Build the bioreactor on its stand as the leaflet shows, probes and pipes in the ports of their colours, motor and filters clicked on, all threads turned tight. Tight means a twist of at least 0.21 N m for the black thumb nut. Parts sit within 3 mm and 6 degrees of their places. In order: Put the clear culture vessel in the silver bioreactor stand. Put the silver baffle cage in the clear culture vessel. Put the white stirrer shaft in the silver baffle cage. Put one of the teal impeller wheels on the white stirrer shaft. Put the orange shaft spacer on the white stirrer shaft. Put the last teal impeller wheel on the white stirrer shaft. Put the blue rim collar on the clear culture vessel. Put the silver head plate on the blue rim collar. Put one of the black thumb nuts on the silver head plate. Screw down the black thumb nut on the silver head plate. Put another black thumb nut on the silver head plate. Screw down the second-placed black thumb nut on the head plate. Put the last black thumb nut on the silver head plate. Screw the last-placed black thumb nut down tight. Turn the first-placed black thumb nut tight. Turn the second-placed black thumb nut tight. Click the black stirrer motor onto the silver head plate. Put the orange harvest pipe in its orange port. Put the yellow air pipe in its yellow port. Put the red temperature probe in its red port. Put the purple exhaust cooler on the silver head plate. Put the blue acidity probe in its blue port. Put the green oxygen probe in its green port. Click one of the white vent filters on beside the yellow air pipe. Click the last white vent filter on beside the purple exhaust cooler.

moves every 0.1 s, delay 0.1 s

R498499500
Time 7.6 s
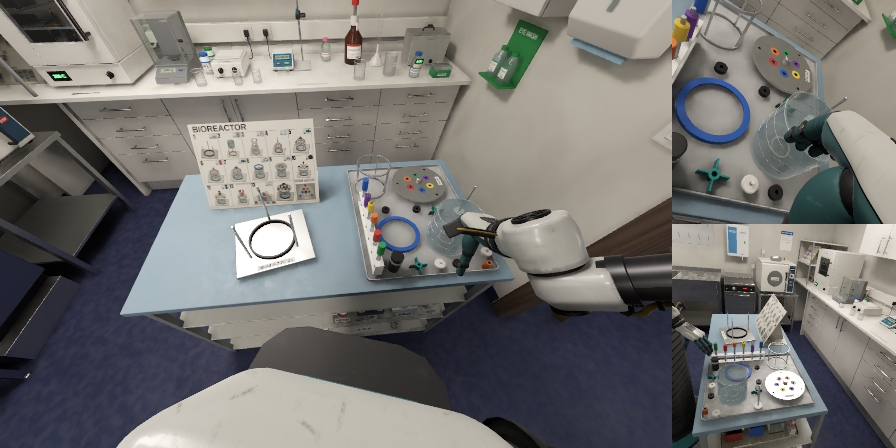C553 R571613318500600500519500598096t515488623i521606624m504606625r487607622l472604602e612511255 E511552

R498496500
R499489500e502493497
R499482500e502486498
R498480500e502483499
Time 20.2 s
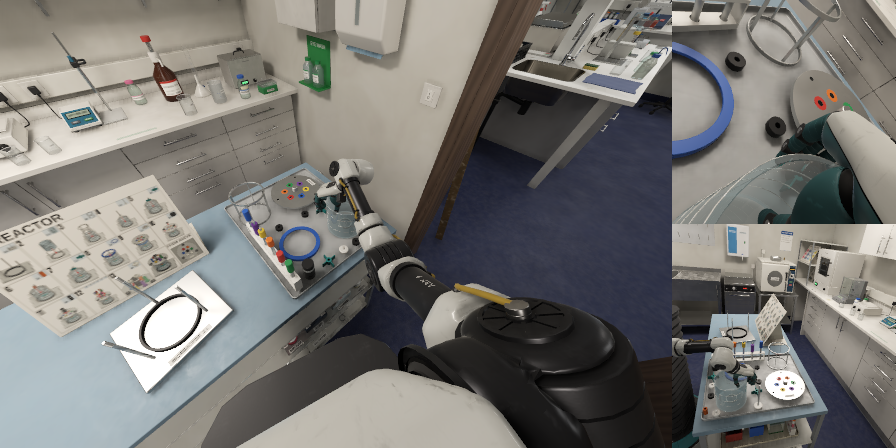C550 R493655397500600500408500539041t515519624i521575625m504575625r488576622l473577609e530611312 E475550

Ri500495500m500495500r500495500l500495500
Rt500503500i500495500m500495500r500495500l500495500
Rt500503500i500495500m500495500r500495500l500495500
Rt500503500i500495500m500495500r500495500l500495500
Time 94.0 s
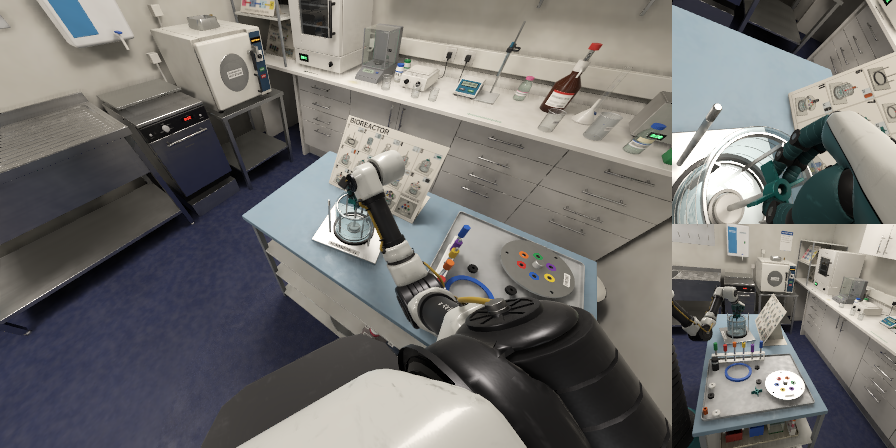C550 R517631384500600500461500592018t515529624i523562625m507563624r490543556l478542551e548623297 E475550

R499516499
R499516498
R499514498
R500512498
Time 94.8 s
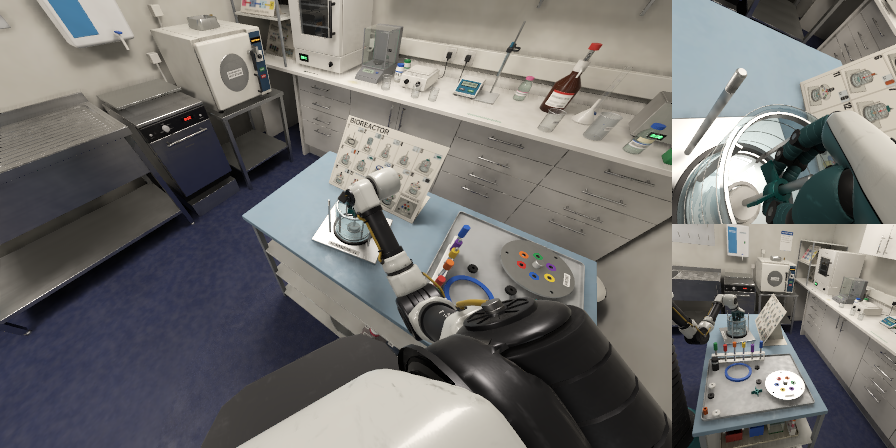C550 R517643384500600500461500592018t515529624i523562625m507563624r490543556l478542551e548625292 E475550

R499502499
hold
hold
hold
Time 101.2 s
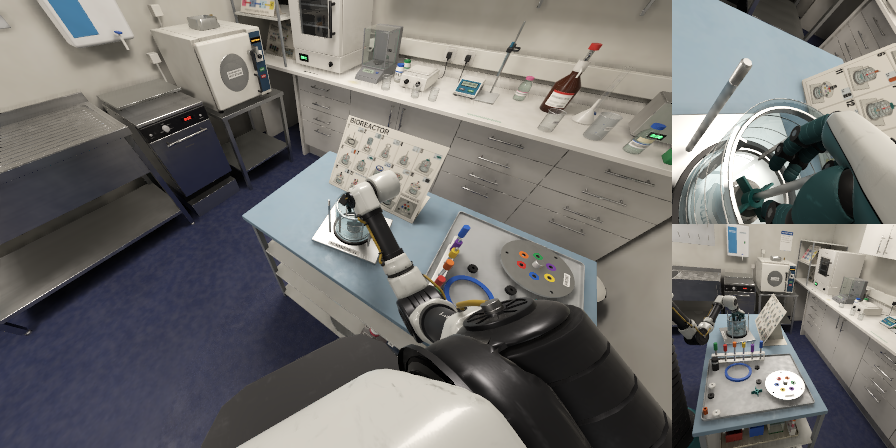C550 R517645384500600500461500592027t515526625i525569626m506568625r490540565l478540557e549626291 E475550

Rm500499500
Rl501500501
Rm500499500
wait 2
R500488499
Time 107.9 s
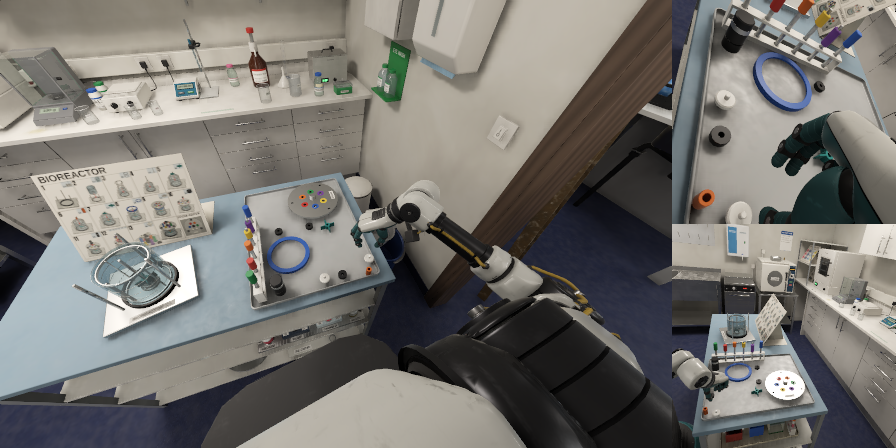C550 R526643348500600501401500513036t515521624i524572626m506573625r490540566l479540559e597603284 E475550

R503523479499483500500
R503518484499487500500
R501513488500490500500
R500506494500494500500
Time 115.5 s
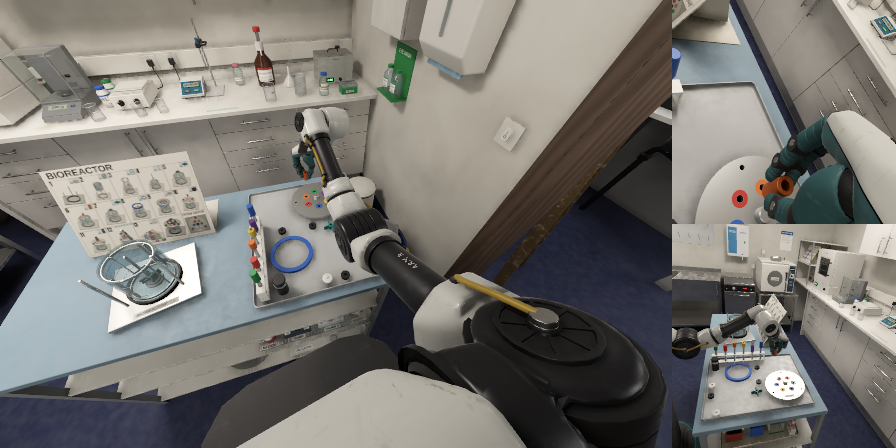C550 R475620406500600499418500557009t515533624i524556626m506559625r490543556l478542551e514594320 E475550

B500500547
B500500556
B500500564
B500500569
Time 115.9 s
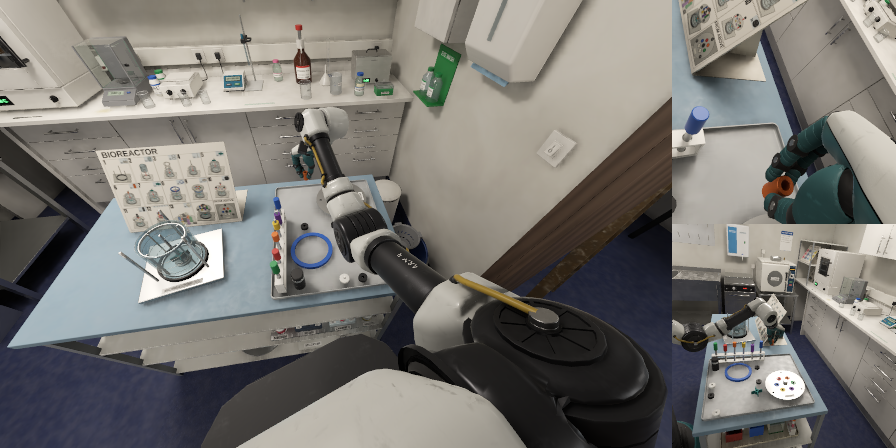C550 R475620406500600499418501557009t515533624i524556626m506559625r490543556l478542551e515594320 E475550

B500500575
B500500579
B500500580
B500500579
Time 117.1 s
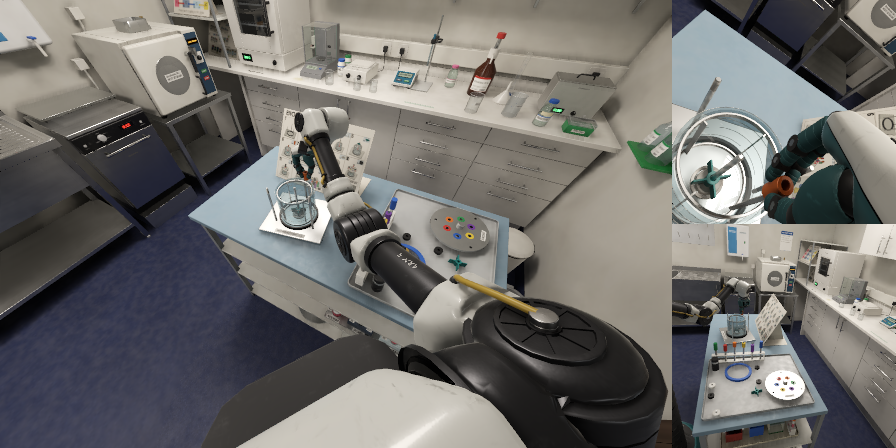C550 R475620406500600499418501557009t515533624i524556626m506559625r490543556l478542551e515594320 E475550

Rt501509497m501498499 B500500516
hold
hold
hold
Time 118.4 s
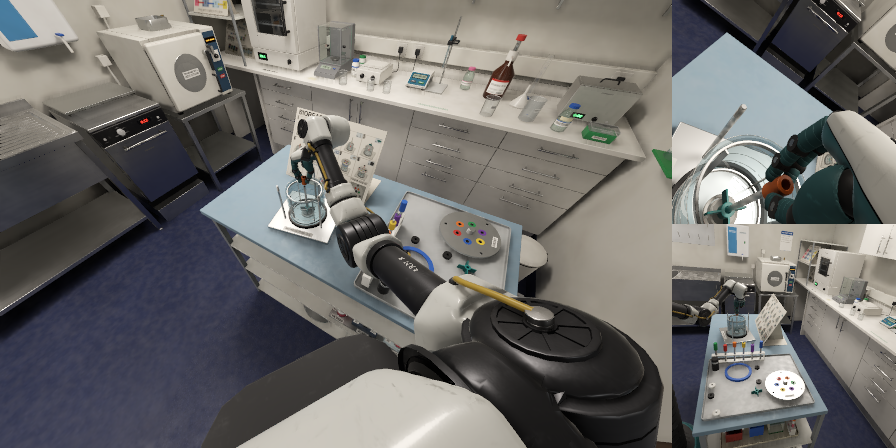C550 R473624404496600499415497553009t515534624i524556626m507560625r490543556l478542551e515597319 E475550

hold
hold
hold
hold
R499498498
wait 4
R500500498501499501500
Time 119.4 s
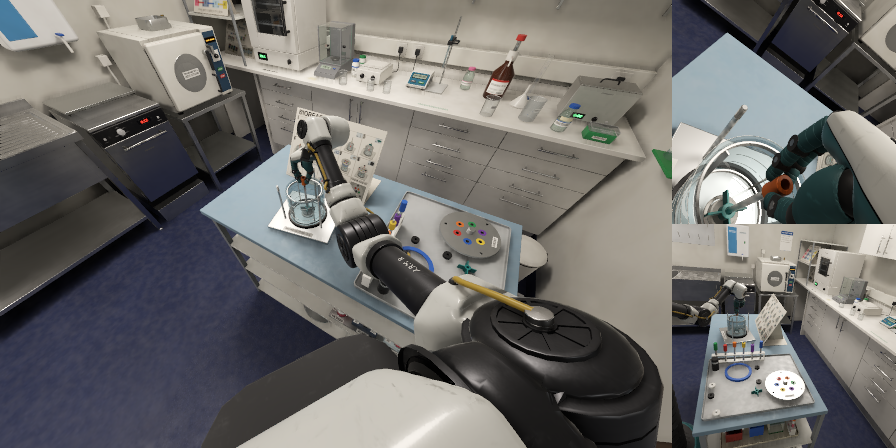C550 R473624404496600499415497553009t516534624i524556626m507560625r490543556l478542551e514597319 E475550

R500502498
R500503498501500501500
R499503498
R499503498
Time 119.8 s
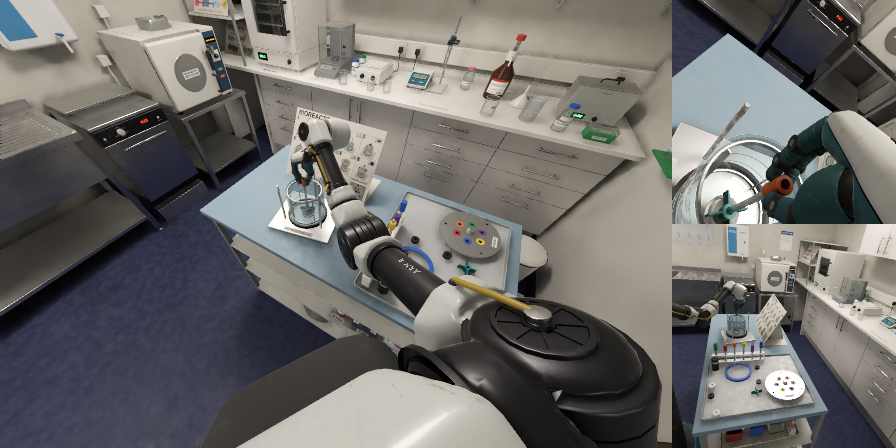C550 R473625403495600500415495552009t516534624i524556626m507560625r490543556l478542551e515598318 E475550

R499503499
R499503499
R500503498
R500503498
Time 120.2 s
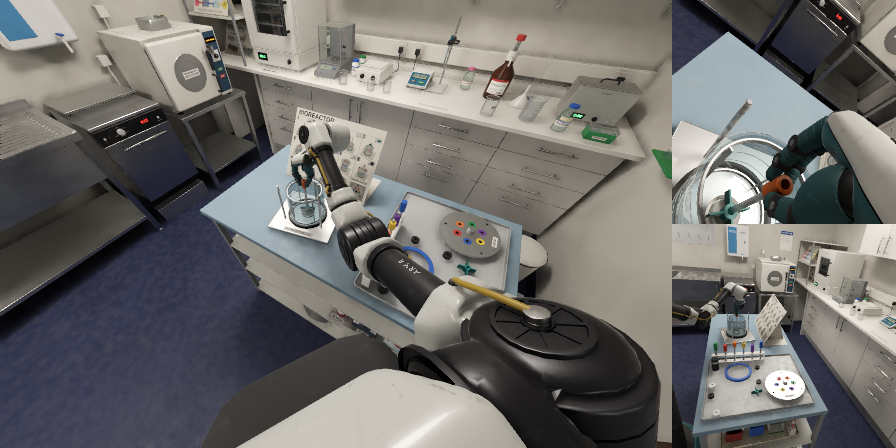C550 R473627404495600500415495553009t516534624i524556626m507560625r490543556l478542551e515599318 E475550

R500502498
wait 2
R499498499
hold
R499499499
R499502498
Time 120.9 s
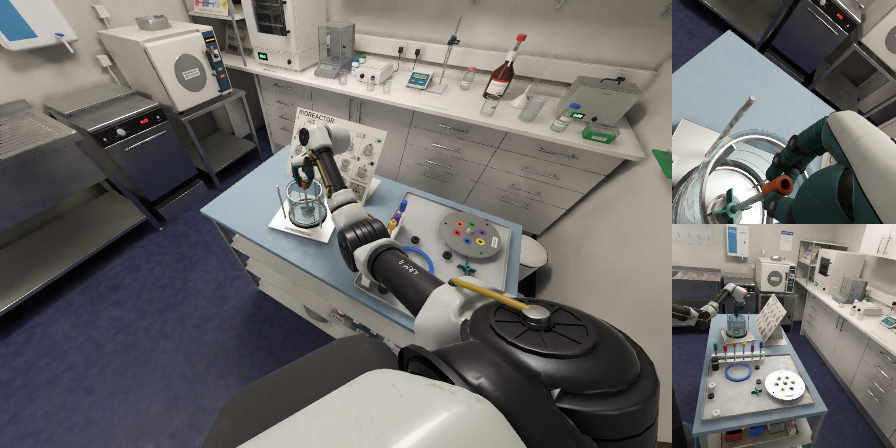C550 R473628404495600500415495553009t516534624i524556626m507560625r490543556l478542551e515599318 E475550

R499507498
R500513498499500499500
R500516499
R499517500499500499500
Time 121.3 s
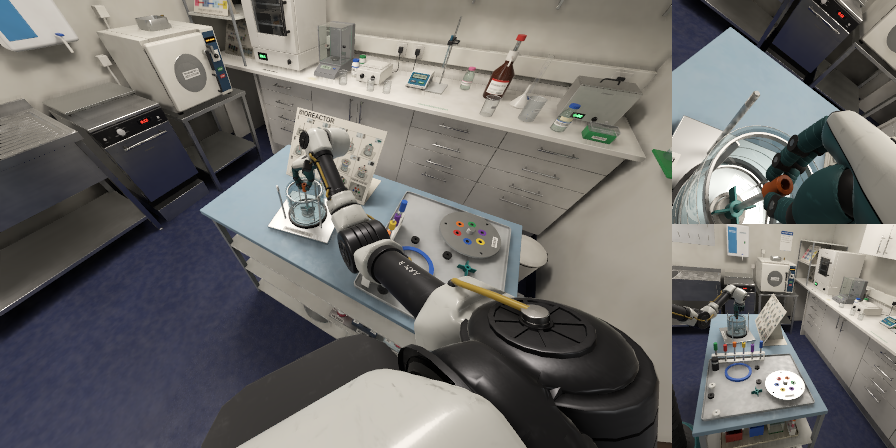C550 R473632403495600500415496553009t516534624i524556626m507560625r490543556l478542551e515600317 E475550

R499516499
R499514499
R500513498
R500511499500500499500
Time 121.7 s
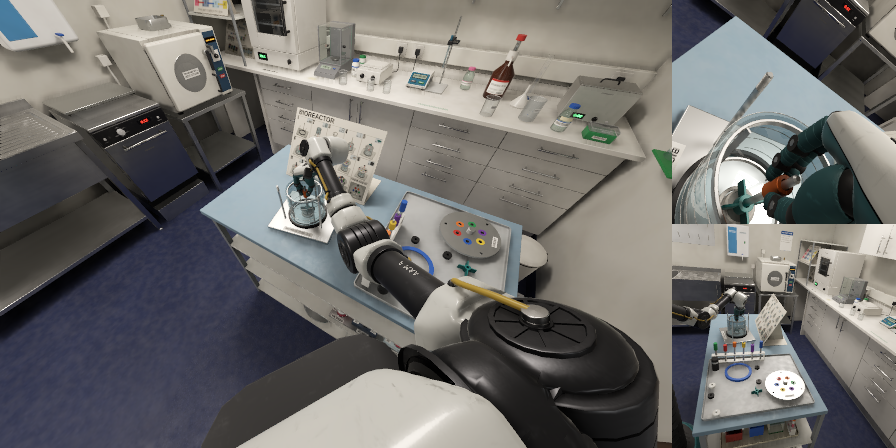C550 R473639404496600498415497553009t516534624i524556626m507560625r490543556l478542551e515600317 E475550

R500509499499500499500
R499506499
R499505499t501509497m499497500
hold
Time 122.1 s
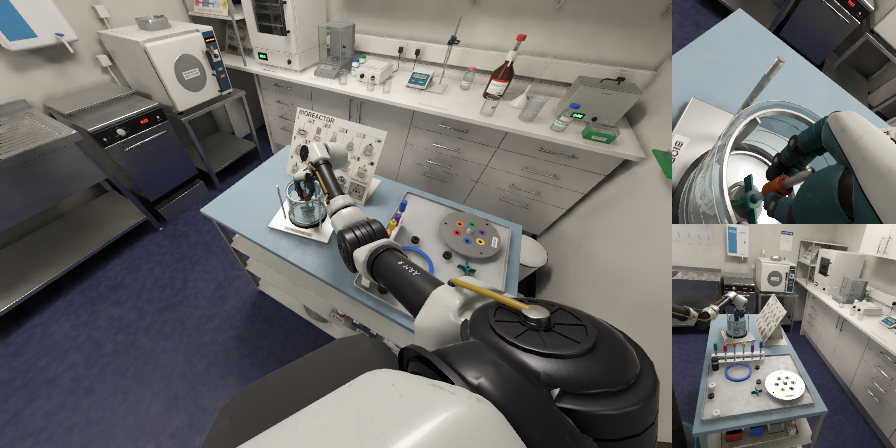C550 R473644404497600497415498553009t516534624i524556626m507560625r490543556l478542551e515599317 E475550

hold
hold
R500498498t500504499i499497499m500499499
Rt500500501i501500500m501500500
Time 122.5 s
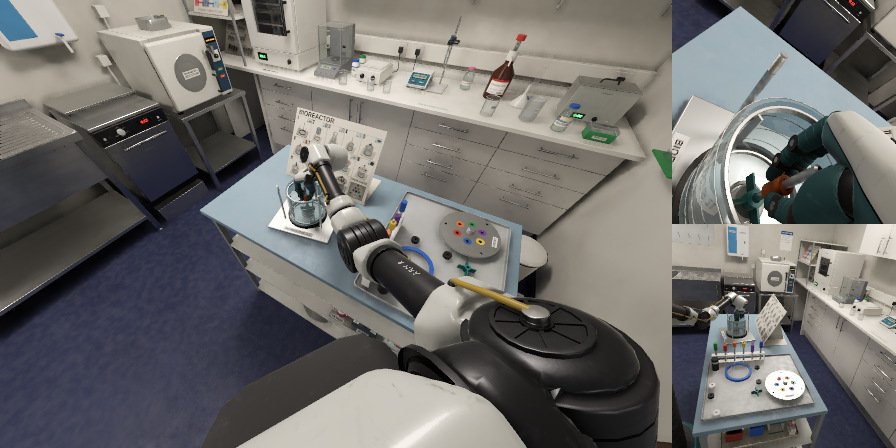C550 R473645404497600497415498553009t516534624i524556626m506559626r490543556l478542551e515599317 E475550

Rt500498500i500502500m500502500
Rt500496500i500504500m500505500
Rt500492500i500512500m500508500r500499502l500499501
Rt500494500i499510500r500499504l500500503
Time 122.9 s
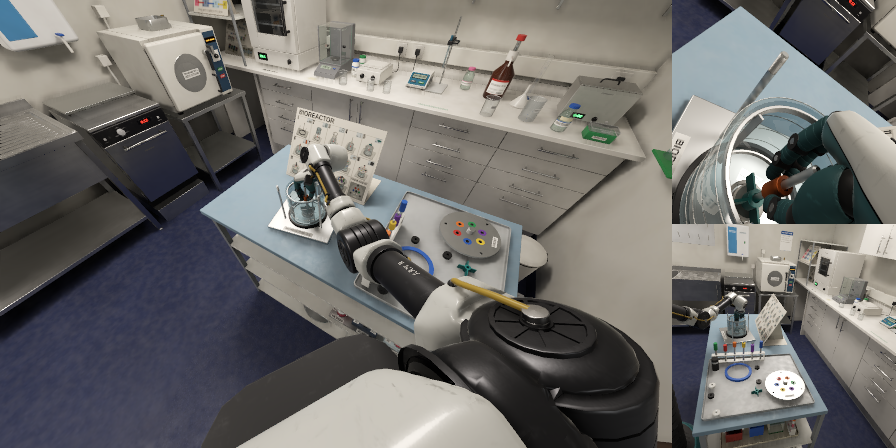C550 R473645404497600497415498553014t515531624i524559626m506562626r490543556l478542551e515600317 E475550

Rt500497500m500503500l500499504
Ri499501500r500499506l501497504
Rt500501500l501498504
Rr500499505l501499504
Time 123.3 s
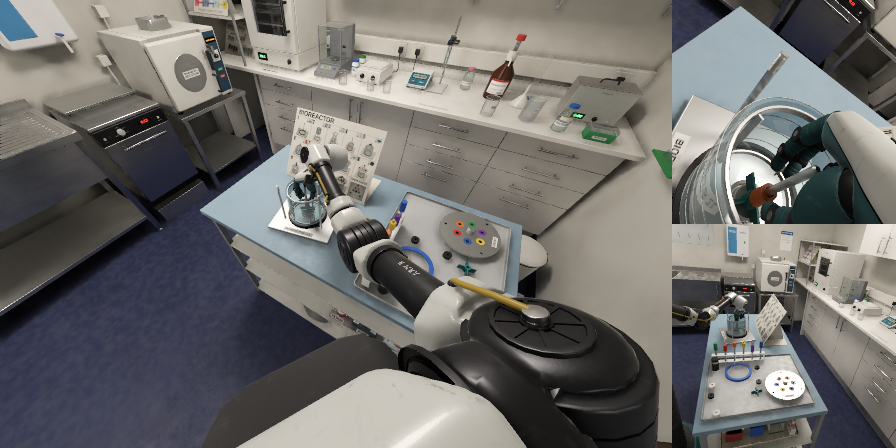C550 R473645404497600497415498553027t515526625i523568626m506568626r490541561l478540555e515600317 E475550

Rr500500502
Rr500500502
hold
hold
R499488498
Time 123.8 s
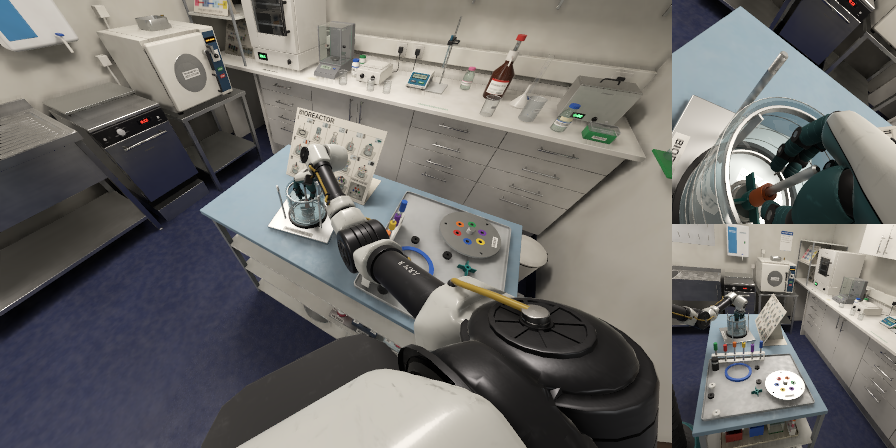C550 R473645404497600498415498553026t515527625i523568626m506568626r490541566l479539559e515600317 E475550

R499477498
R499465499
R502459498500501500500t500495500i500504500m500505500
R511457496500506500500t500490500i500509500m500509500
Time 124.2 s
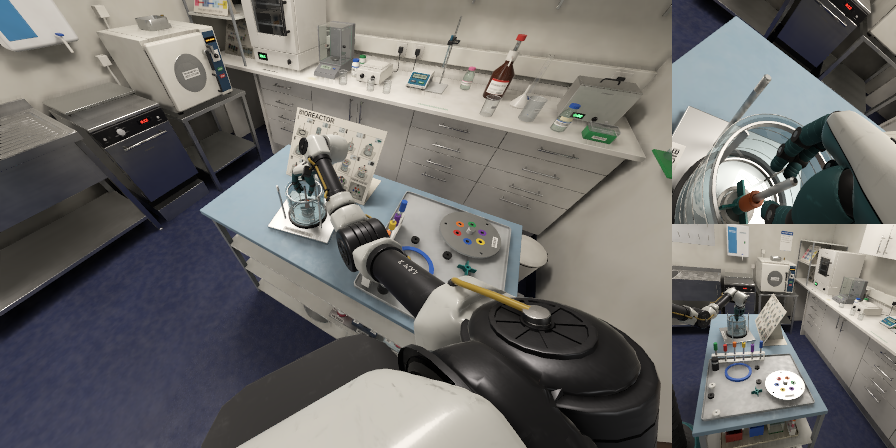C550 R473635404497600498415498553026t515526625i523568626m506568626r490541566l479539559e515599318 E475550

R521461492500513500500
R532473488500520499500
R538486486499524499500
R538498487499524499500
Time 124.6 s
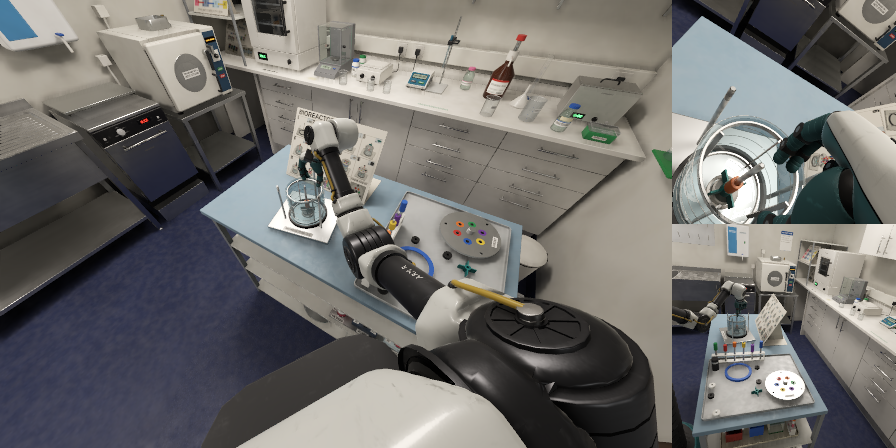C550 R483622401497600499427498569044t515517625i523577626m506577626r490541566l479539559e518603316 E475550

R534504489500522499500
R528506491500518499500
R523505491500515499500
R518504493500512499500
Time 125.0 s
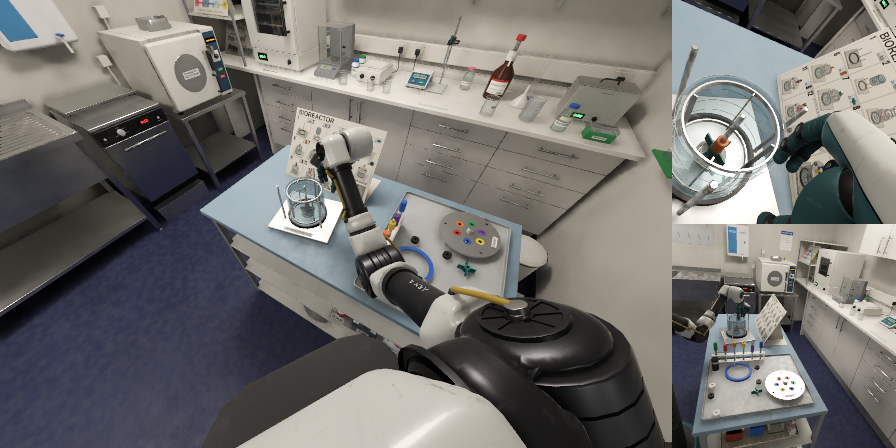C550 R496624397497600500450499587045t515517625i523577626m506577626r490541566l479539559e525612309 E475550

R514503494500509500500
R508501496500505500500
hold
hold
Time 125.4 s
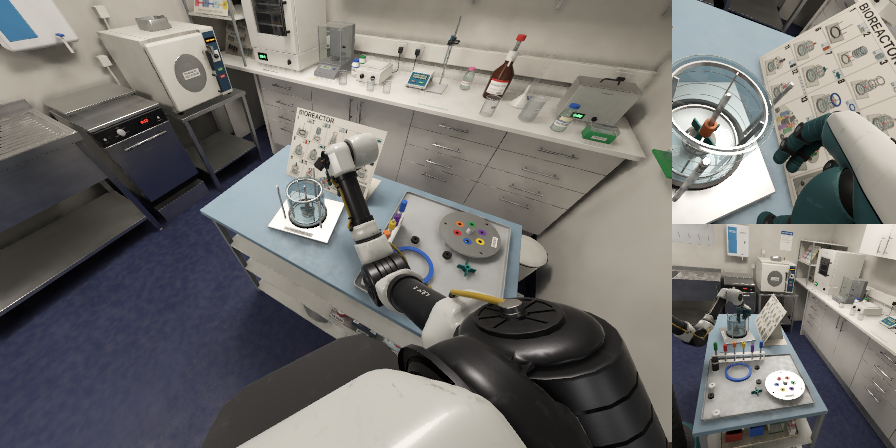C550 R501625396497600500460499592045t515517625i523577626m506577626r490541566l479539559e529616306 E475550

hold
hold
hold
B500500492
B500500477
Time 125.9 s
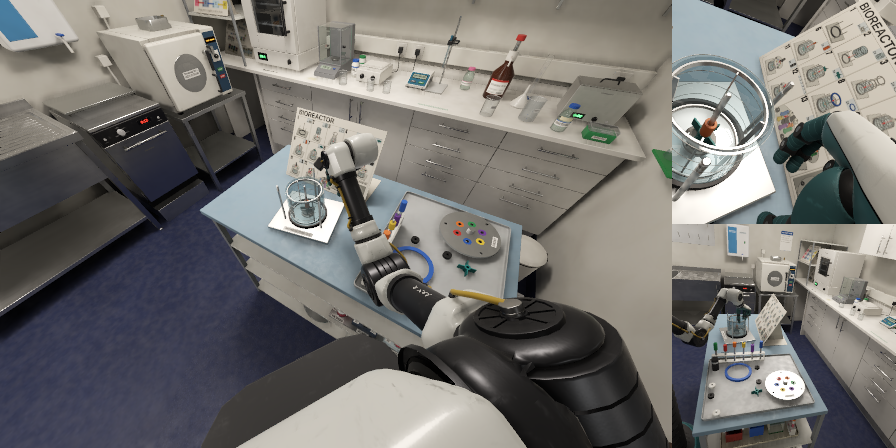C550 R501625396497600500460499592045t515517625i523577626m506577626r490541566l479539559e529616306 E475550

B500500460
B500500447
B500500437
B500500432
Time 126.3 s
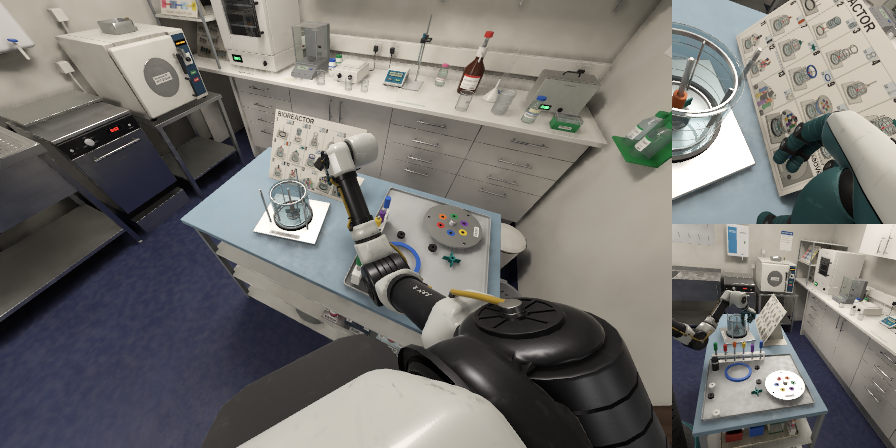C550 R501625395497600500460499592045t515517625i523577626m506577626r490541566l479539559e529616306 E475550

B500500430
B500500434
B500500440
B500500452
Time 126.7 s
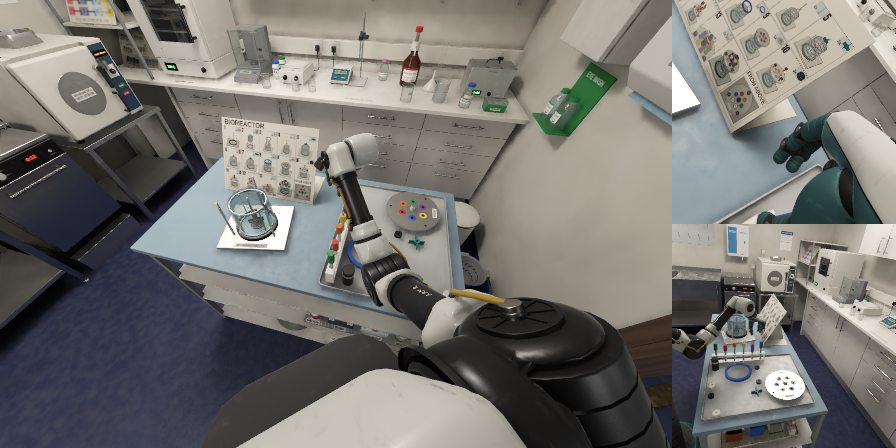C550 R501625396497600500460499592045t515517625i523577626m506577626r490541566l479539559e529616306 E475550

B500500466
B500500483
hold
hold
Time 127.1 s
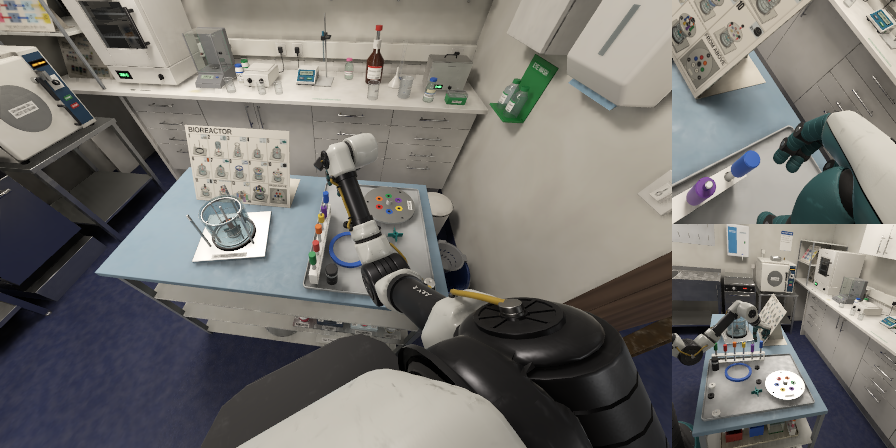C550 R500625396497600500460499592045t515517625i523577626m506577626r490541566l479539559e528616306 E475550

R508503496500506500500 B500500500
R519508493500512500500
R531514489500518499500
R538518487500523499500
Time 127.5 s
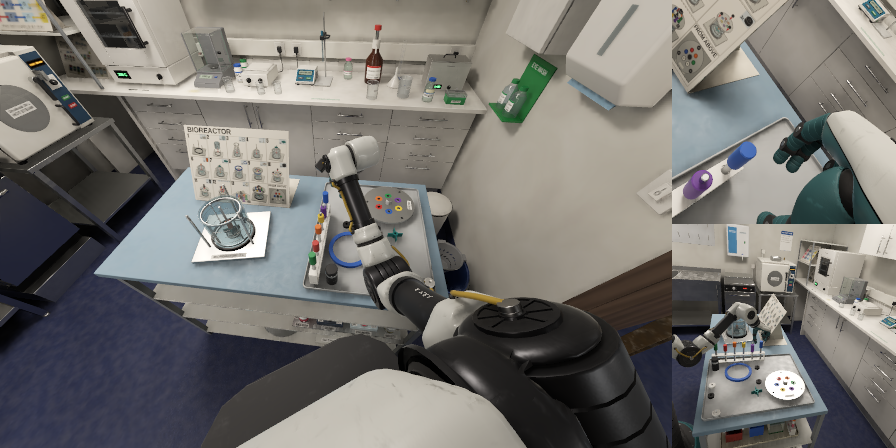C550 R504627395497600500467499594045t515517625i523577626m506577626r490541566l479539559e531617304 E475550

R545523485500528499500
R548525484500531499500
R550525484500532499500
R549525484499532499500
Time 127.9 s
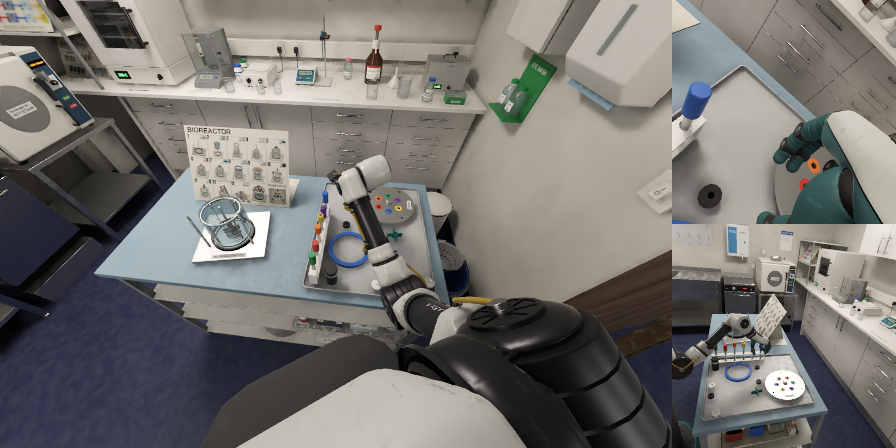C550 R521636389498600501504499600045t515517625i523577626m506577626r490541566l479539559e541624295 E475550

R548524484499530499500
R544522486499528499500
R539519487499525498500
R534517489500522499500
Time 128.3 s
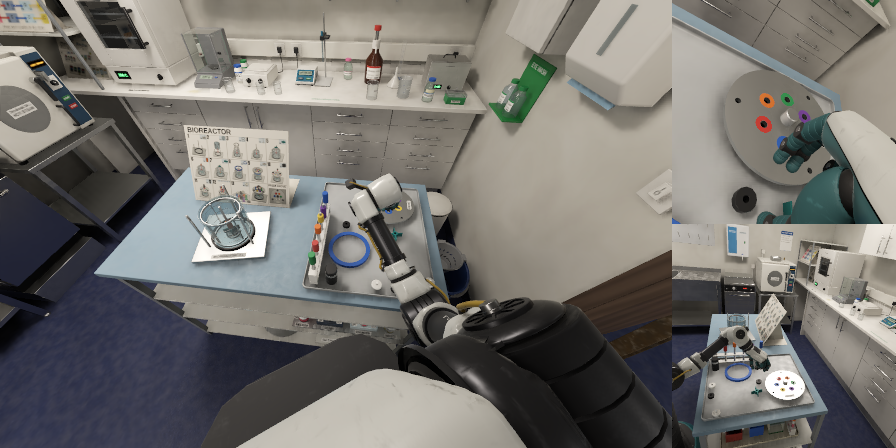C550 R541647384498600501544500590045t515517625i523577626m506577626r490541566l479539559e551627288 E475550

R529514490500519499500
R524512492500516499500
R518509493499512499500
R513506495499509500500
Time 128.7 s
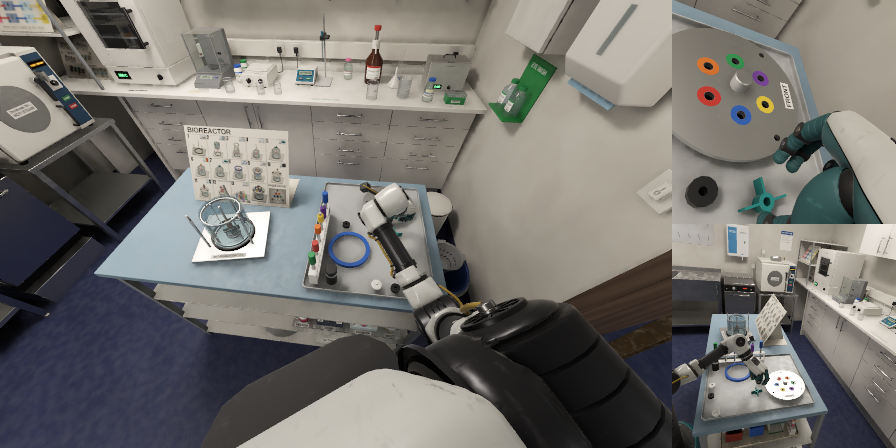C550 R553653380500600501567500574045t515517625i523577626m506577626r490541566l479539559e557627286 E475550

R507502497500505500500
hold
hold
hold
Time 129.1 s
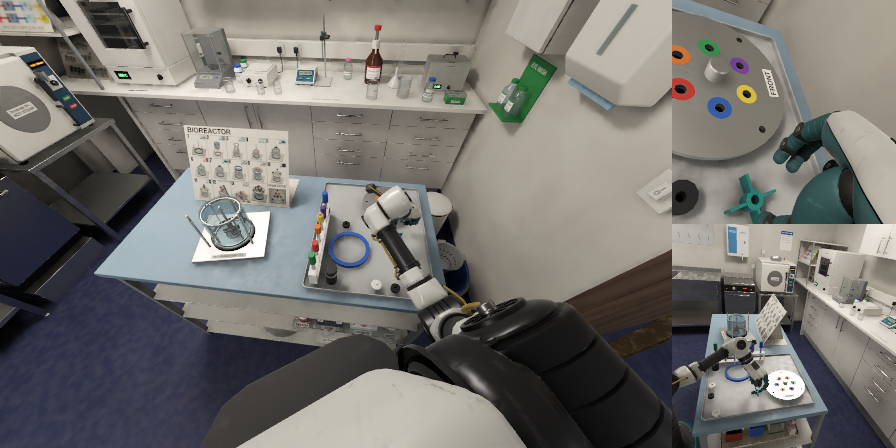C550 R557655379500600501573500568045t515517625i523577626m506577626r490541566l479539559e559626285 E475550

hold
hold
R499499500
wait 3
R498503499500499500500
R497508498
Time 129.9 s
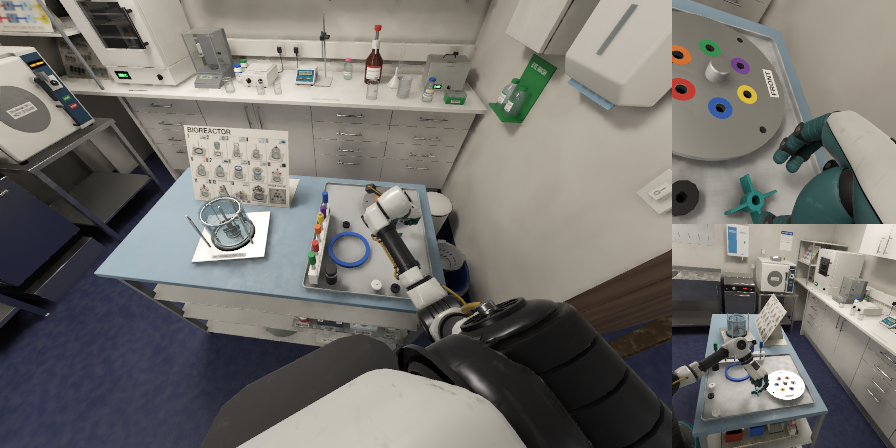C550 R557656379500600501573500568045t515517625i523577626m506577626r490541566l479539559e559626285 E475550

R497513498499498500500
R497514499
R498513499500498500500
R499511499
